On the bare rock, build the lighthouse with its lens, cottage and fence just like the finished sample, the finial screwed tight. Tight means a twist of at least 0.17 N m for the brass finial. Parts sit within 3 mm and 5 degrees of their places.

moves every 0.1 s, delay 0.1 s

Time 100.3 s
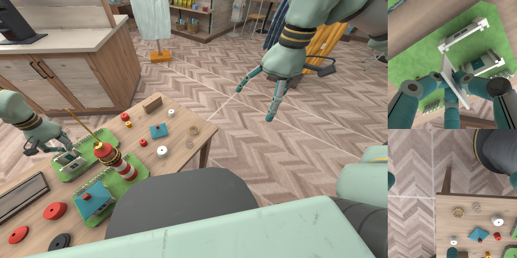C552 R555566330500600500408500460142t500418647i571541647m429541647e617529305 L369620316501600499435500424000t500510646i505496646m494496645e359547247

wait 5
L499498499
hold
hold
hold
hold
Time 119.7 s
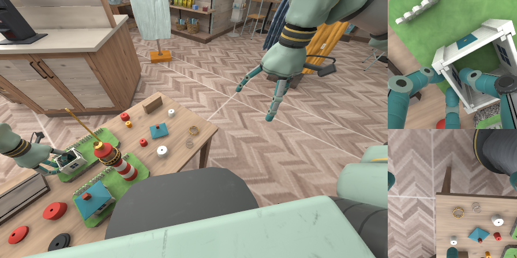C552 R555566330500600500408500460142t500418647i571541647m429541647e617529305 L356636302502600503564496576020t500518646i516491647m485491647e357555233

L502462493
L504463477499498496500
L507471458498497492500
L510486441497495489500
L511498433496495486500
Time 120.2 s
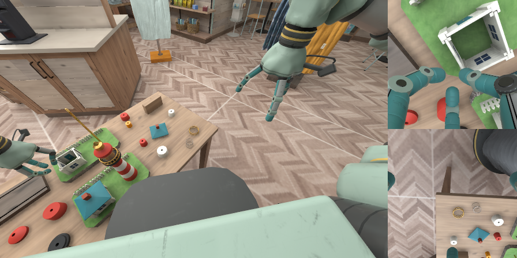C552 R555566330500600500408500460142t500418647i571541647m429541647e617529305 L358624295506600503563494578020t500518646i516491647m485491647e356553225

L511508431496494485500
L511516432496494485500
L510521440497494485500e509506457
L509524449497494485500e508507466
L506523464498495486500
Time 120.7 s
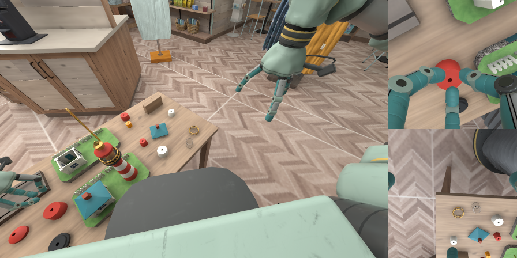C552 R555566330500600500408500460142t500418647i571541647m429541647e617529306 L362629270525597499555486583020t500518646i516491647m485491647e358555204

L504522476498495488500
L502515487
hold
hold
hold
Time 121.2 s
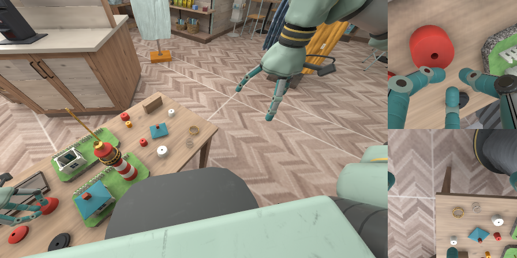C552 R555566330500600500408500460142t500418647i571541647m429541647e617529306 L364635263537593499549482585020t500518646i516491647m485491647e360556199

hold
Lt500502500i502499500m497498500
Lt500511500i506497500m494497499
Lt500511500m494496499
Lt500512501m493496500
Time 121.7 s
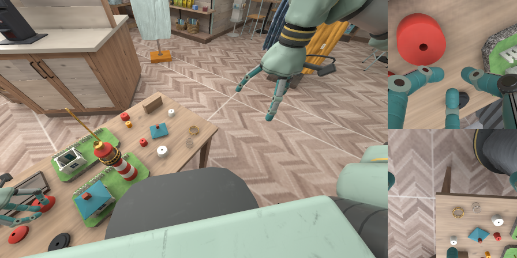C552 R555566330500600500408500460142t500418647i571541647m429541647e617529306 L364635263537593499549482585028t500524646i519489647m482489646e360556199

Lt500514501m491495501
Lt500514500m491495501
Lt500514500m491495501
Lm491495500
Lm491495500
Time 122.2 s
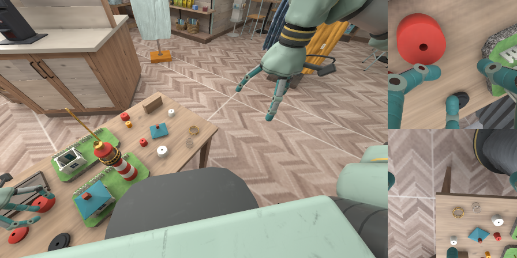C552 R555566330500600500408500460142t500418647i571541647m429541647e617529306 L364635263537593499549482585053t500544647i521488647m470483647e360556199

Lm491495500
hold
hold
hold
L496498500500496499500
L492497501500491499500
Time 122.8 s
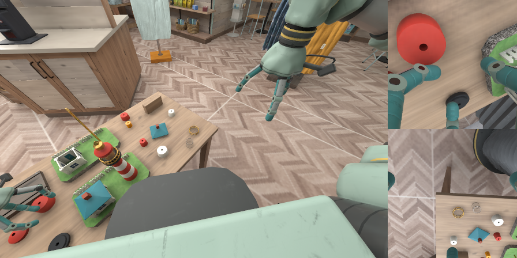C552 R555566330500600500408500460142t500418647i571541647m429541647e617529306 L364635263537593499549482585062t500547647i521488647m460477647e360556199

L486495502500485499500
L482494502500481500500
L477494503500479500500
L475495503500478500500
L474496503500477500500
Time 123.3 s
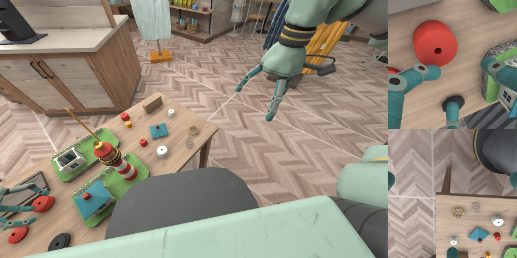C552 R555566330500600500408500460142t500418647i571541647m429541647e617529305 L358634263537593505533481593062t500547647i521488647m460477647e360556198

L477498503500477500500
L482501502500479500500e502505496
L488503502501482501500
L493503500
hold
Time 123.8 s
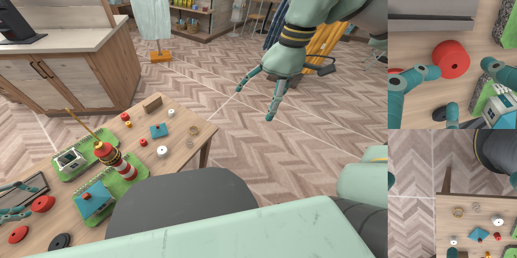C552 R555566330500600500408500460142t500418647i571541647m429541647e617529306 L350634265535592516505481598062t500547647i521488647m460477647e361557196

L500500500500498500500
L500499500500499500500
hold
hold
L501503499
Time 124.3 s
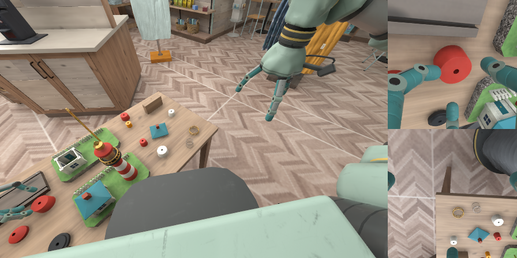C552 R555566330500600500408500460142t500418647i571541647m429541647e617529306 L349635265533593518500481598062t500547647i521488647m460477647e361558196

L502508499
L502514499
L502517500
L501519500500499501500
L501520499
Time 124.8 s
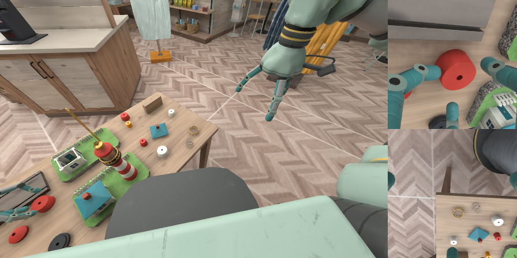C552 R555566330500600500408500460142t500418647i571541647m429541647e617529306 L349640265533593518500481598062t500547647i521488647m460477647e360558197

L501518499
L501514499
L500508499
L501504499500500500500
L501501499
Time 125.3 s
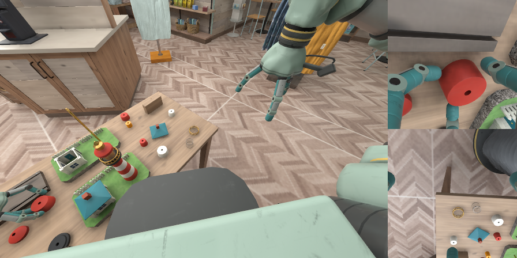C552 R555566330500600500408500460142t500418647i571541647m429541647e617529306 L349646265533593518499481598062t500547647i521488647m460477647e360558200

Li502499501
Li504498501
Li505498502
Lt500489500i504498503m509505500
hold
Lt500491499i503499503
Li503499503m504502499
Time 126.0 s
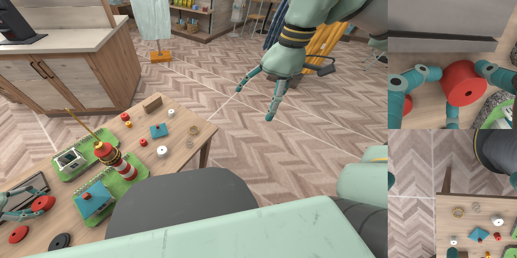C552 R555566330500600500408500460142t500418647i571541647m429541647e617529306 L348646265532593518499481598050t500538647i520488646m466481647e359558200

Lt500497499i503500503m505503498
Lt500496499m506504498
Lt500494499i505499503m507506498
Lt500493499i507497502m506507498
Lt500492498i508496501m506509498
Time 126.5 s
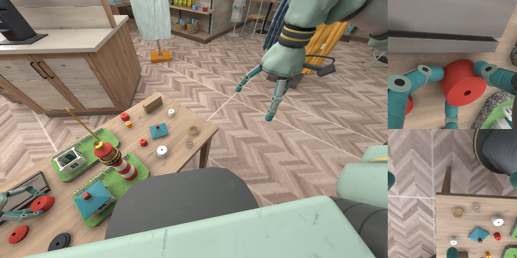C552 R555566330500600500408500460142t500418647i571541647m429541647e617529306 L348646265532593518499481598047t500537647i518490647m469480646e359558200

Lt500492498i510495500m506510498
hold
hold
Lt500499500i499500501m500503500
Li497501502m501504500
Li494502502m501505500
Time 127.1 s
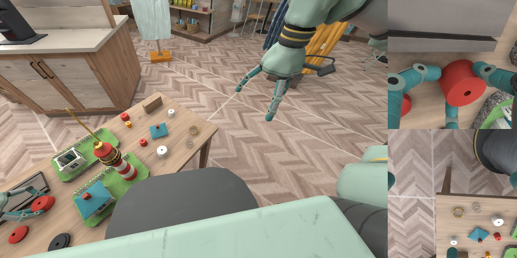C552 R555566330500600500408500460142t500418647i571541647m429541647e617529306 L349646266533593518499481598049t500536647i521488645m468481647e359558200

L501499499i494502502m503506500
L502493500t500497499i497500502m505507499
L502486502t500496499i502498501m507507498
L505476507500501500500t500498500i506498499m503500499
L508467513500502500500t500496499i505499498m504500498
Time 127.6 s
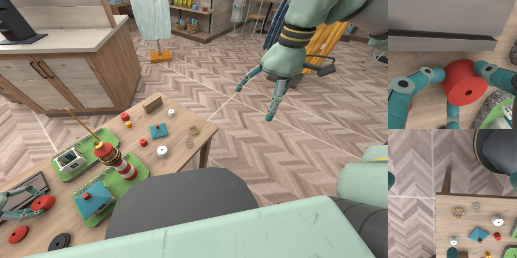C552 R555566330500600500408500460142t500418647i571541647m429541647e617529306 L349645266533593518499481598046t500538647i515490648m468482647e360558200

L513458522500504500500t500494499m504500498
L517451530500505500500t500493499i501500500m504503498
L520447537500506500500t500493498m504506498
L522445540500506500500m503509498
L524444543500506500500
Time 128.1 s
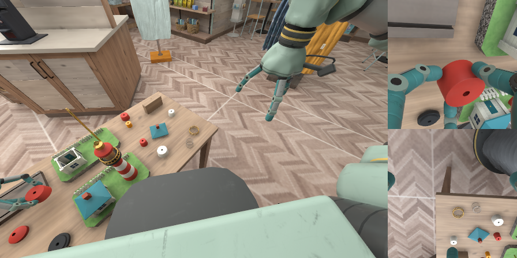C552 R555566330500600500408500460142t500418647i571541647m429541647e617529306 L352633273533593517503481598048t500535647i520489647m469479646e359556201

L525444544500506500500
L525445545500505500500
L525446545500505500500
L525446546500505499500
L526446546500506499500
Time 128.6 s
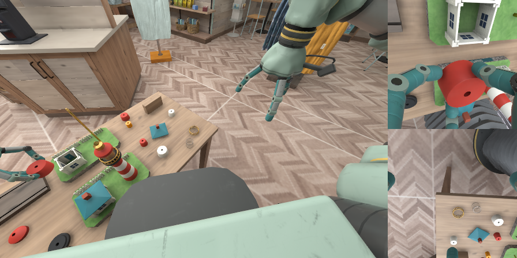C552 R555566330500600500408500460142t500418647i571541647m429541647e617529305 L362610291534593514511481598048t500535646i520489647m467480646e357553213

L526447547500506500500e501480553
L526448547500506500500e504475554
L526449547501506500500e506474555
L525451546501506500500e510472554
L523455543501506500500e512474552
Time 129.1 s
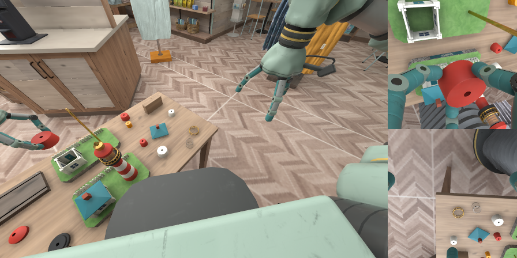C552 R555566330500600500408500460142t500418647i571541647m429541647e617529305 L370593307536593511517481597048t500535646i520489647m467480646e357546232

L520462538500505500500
L517470531500504500500
L513478524
L508487515
hold
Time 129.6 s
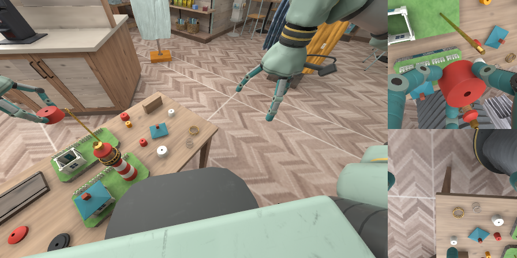C552 R555566330500600500408500460142t500418647i571541647m429541647e617529305 L378577323537593509524481595048t500535646i520489647m467480646e361537249

L502496502
hold
hold
hold
L501499506
L501499512
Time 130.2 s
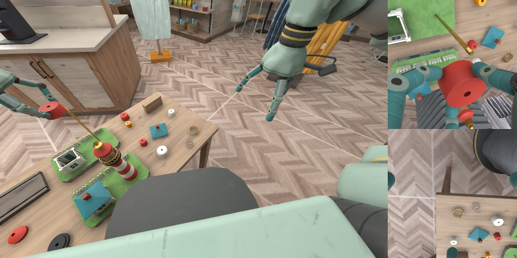C552 R555566330500600500408500460142t500418647i571541647m429541647e617529305 L379576325537593509525481595048t500535646i520489647m467480646e362536251

L500500520501501499500
L500500523
L500501521
L500501517501500500500
L500503510
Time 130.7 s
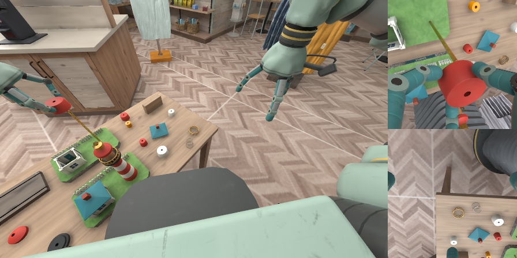C552 R555566330500600500408500460142t500418647i571541647m429541647e617529305 L379576332538592509525480595048t500535646i520489647m467480646e364535257

L500505504
L501507501501500500500
L501508499
L501511499
L501513499
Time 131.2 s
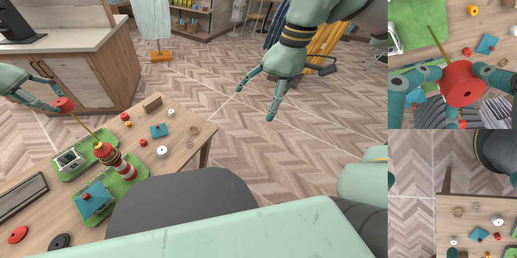C552 R555566330500600500408500460142t500418647i571541647m429541647e617529305 L378579335538592510525479595048t500535646i520489647m467480646e365536260

L501520499
L501526499
L501534498
L501541499
L500546499
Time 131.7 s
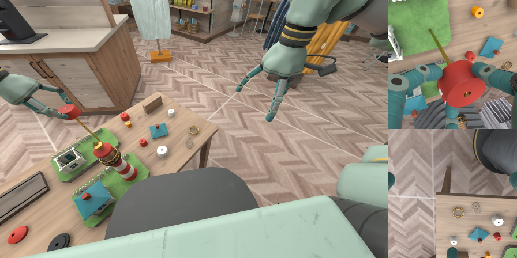C552 R555566330500600500408500460142t500418647i571541647m429541647e617529305 L378588335538592510525479595048t500535646i520489647m467480646e364541259

L501548499
L501549498
L501550498
L500550499
L501550499
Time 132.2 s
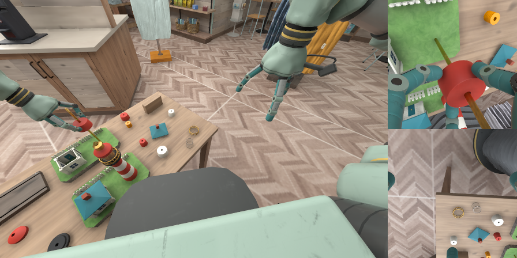C552 R555566330500600500408500460142t500418647i571541647m429541647e617529305 L379607335538592510525480595048t500535646i520489647m467480646e363549258

L501550499
L501550499
L501548499
L501546499
L500541499
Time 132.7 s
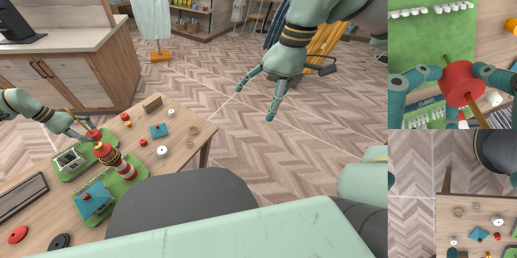C552 R555566330500600500408500460142t500418647i571541647m429541647e617529305 L379627335538592510525479595048t500535646i520489647m467480646e364558259

L501534499
L501526499
L501518498
L501510499
hold
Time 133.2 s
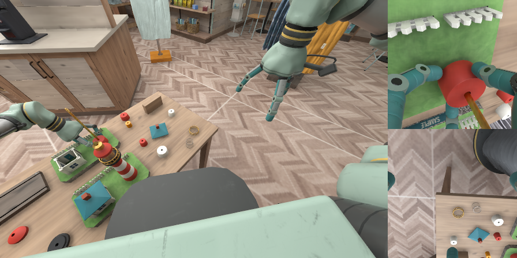C552 R555566330500600500408500460142t500418647i571541647m429541647e617529305 L379639335538592510525479595048t500535646i520489647m467480646e365564261

L500501499
L501500499t500502501i500499500m504503501
Lt500503501i501499500m506505501
Lt500503501i502498500m507506501
Lt500513500i501498500m497499501
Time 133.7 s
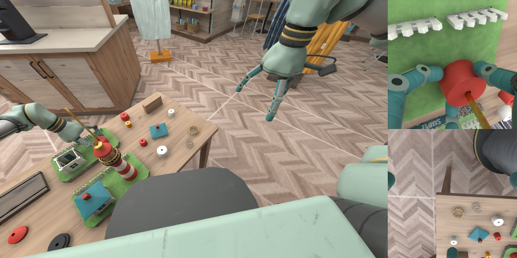C552 R555566330500600500408500460142t500418647i571541647m429541647e617529305 L378640335538592510525479595048t500537647i519489646m468481647e365565261

Lt500521499m489495500
Lt500515499i500499501m487494499
Lt500502499i500500501m488494497
Lt500494500i501502502m497498499
Lt500493500i501503502m503501500
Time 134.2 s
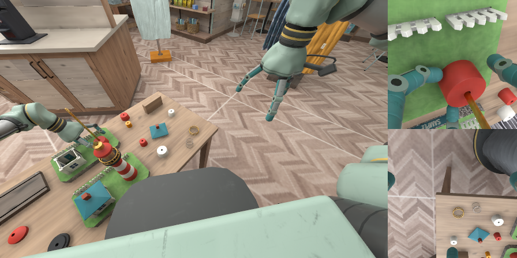C552 R555566330500600500408500460142t500418647i571541647m429541647e617529305 L378640335538592510525479595067t500553646i518488646m456475646e365565261

Li502503502
Li504503501
Li505501500m502501500
Li506499499
Li506496499m501500500
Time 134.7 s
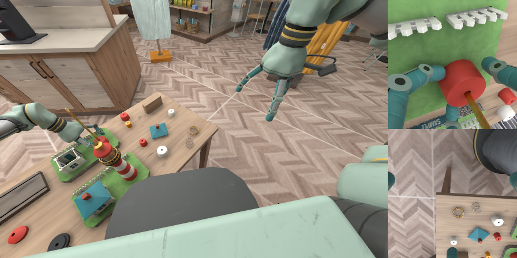C552 R555566330500600500408500460142t500418647i571541647m429541647e617529305 L379640335538592510525479595060t500548646i519492646m460477647e365565261

Li505494499
Li503492500
Li500492501
Li497494503
L499498498i492500502
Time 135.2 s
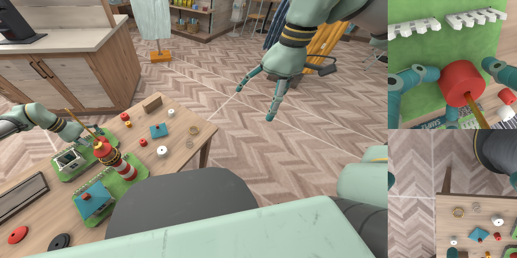C552 R555566330500600500408500460142t500418647i571541647m429541647e617529305 L378640335538592510525479595063t500548646i521486645m461477647e365565261

L495494497i491504501
L489489496i493508501
L479479494i500506500
L472470492i505502500m499500500
L471456491t500499500i506498500
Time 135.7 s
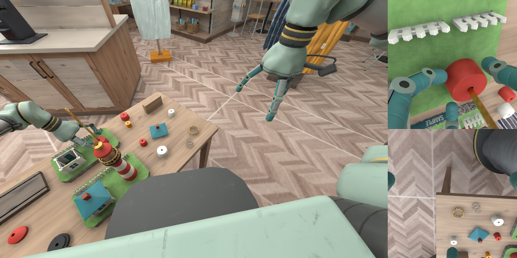C552 R555566330500600500408500460142t500418647i571541647m429541647e617529305 L375637334538592510525479595057t500548646i513492647m461477647e365564261

L476443493i505497500
L487432496500501500500
L497426498
L506423500499502500500i501499500
L513423501499503500500e503464506
